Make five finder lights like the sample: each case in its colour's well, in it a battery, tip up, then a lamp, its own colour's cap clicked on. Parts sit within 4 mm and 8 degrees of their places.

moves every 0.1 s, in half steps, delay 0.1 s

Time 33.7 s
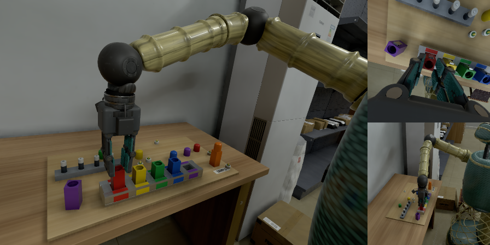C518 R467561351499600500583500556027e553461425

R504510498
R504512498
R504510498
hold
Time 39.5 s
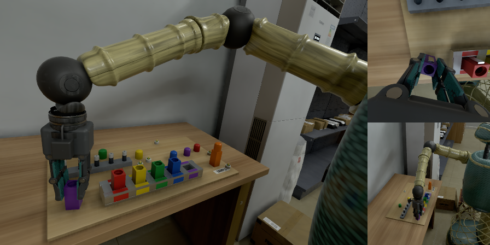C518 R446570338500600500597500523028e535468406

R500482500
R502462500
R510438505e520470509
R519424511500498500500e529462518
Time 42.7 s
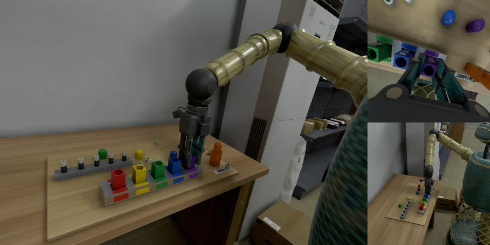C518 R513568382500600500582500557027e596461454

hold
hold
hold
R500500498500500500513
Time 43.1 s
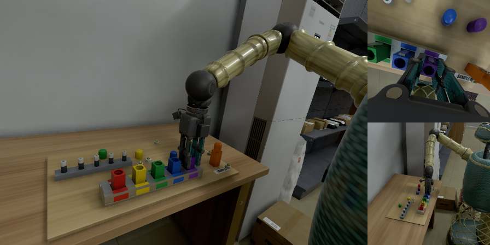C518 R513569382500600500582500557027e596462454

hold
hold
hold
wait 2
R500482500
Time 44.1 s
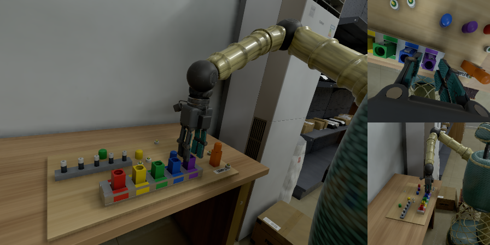C518 R513561382500600500582500557041e598458453

R439478489e457496480
R413490485e431504472
R399496484e420510468
R395498482e418514464
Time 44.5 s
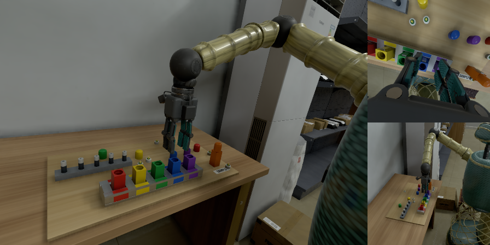C518 R498557380501600500582499557041e590457449

R393502482e418518462
R393502484e420520460
R393504484e422524458
R393504484e424526456
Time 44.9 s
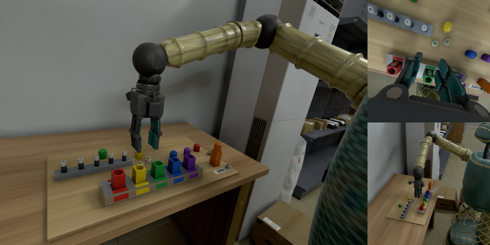C518 R475557376501600500582499557041e572461441

R393506482e424528452
R393506482e425530448
R395508484e429532446
R401510487e433534446
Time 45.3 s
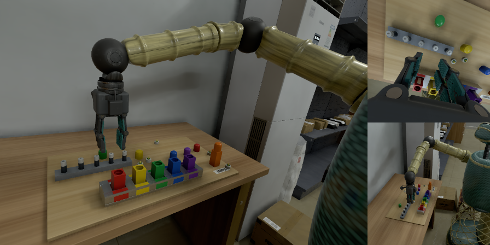C518 R452558372501600499582499557041e555467430

R411516487e441534449
R436522491e456530462
R464526494e475524479
R486520499
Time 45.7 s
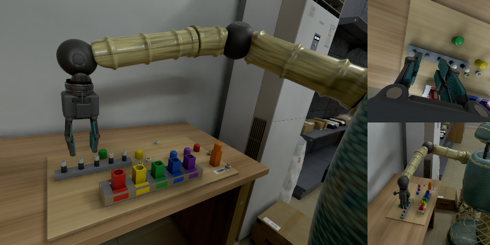C518 R435562370501600499582499557041e542475419

R496512500
hold
R500502500
hold
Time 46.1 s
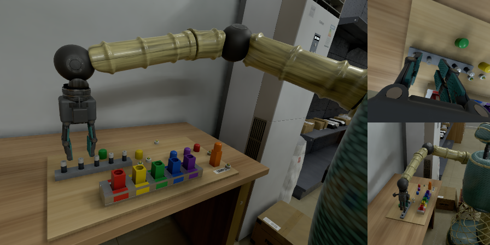C518 R434564369501600500582500557041e540477418

hold
R500508500500500500480
R500516500
R500520500
R500518500
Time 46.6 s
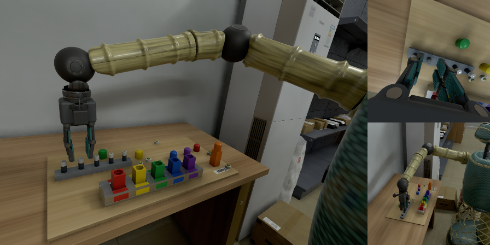C518 R434566370501600500582500557023e540478418

R502514500
R502510500
R500506500
hold
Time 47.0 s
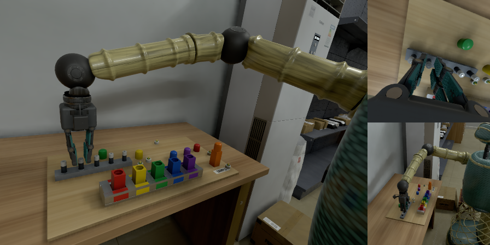C518 R434569370501600500582500557021e539479418

hold
hold
R500498500500500502480
hold
hold
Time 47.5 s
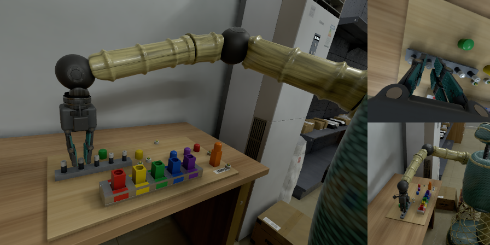C518 R434570370500600500582500557019e539479418

hold
hold
hold
R502482500e502496502
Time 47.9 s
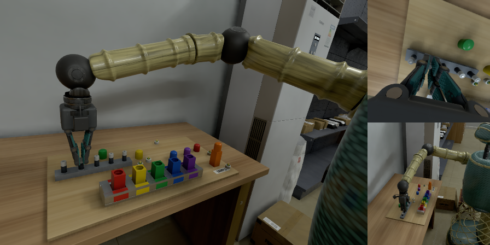C518 R434570370500600500582500557008e539479418

R502460498e504484500
R508432496e512464501
R519416489e520452503
R545424474e530444510
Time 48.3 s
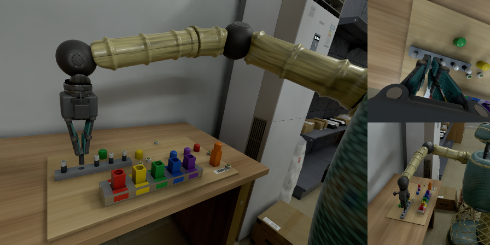C518 R435559369499600500582501557008e541475419

R572446458500500498500e537446516
R587466449e541452520
R593480447e539458518
R591490449e535464516
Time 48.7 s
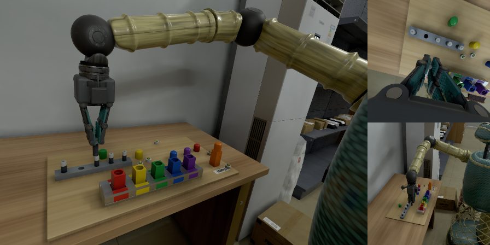C518 R451548360499600500582500557008e549463422

R581496452e527472511
R556506467e516488509
R533516480
R515518491
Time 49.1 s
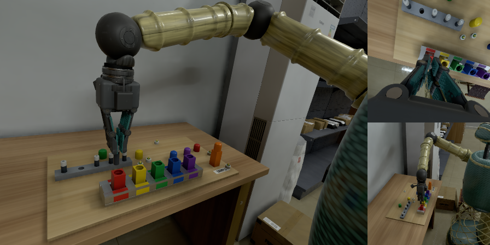C518 R466548352500600500582500557008e555457425

R504512498
R500506500
hold
hold
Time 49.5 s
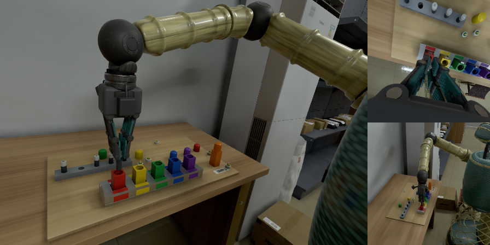C518 R467551351500600500582500557008e555457425

hold
R500512500
R500526500
R500538500
R500542500e490522503
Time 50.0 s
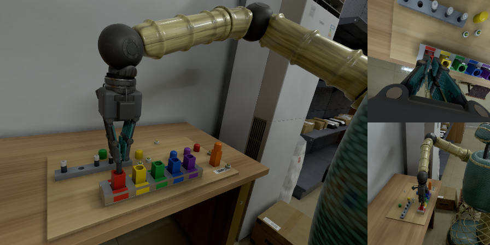C518 R467553351500600500582500557008e555458425

R500534500e492520504
R500524500e494512500
R500516498e496508500
R500512498e496506500
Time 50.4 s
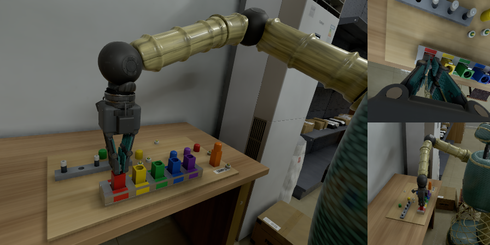C518 R467561351500600500583500556008e553462425

Re498502500
hold
hold
R500500500500500500522
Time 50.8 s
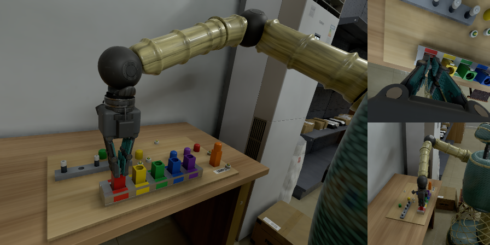C518 R467562351500600500583500557008e552463425

hold
hold
hold
hold
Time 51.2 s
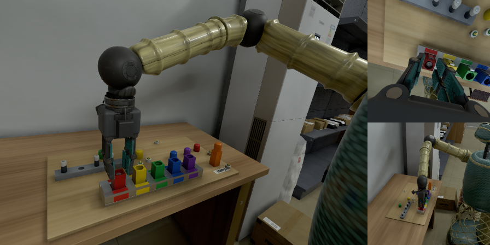C518 R467562351500600500583500556030e552463425

hold
hold
hold
hold
R494490502
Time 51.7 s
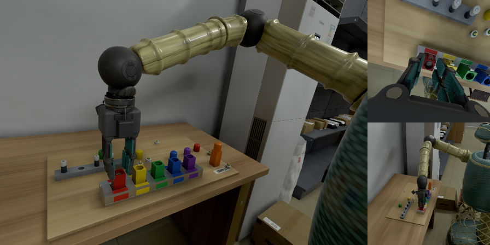C518 R467562351500600500583500556030e552463425

R482480505
R455480514
R429486522e473520483
R412494527e463532478
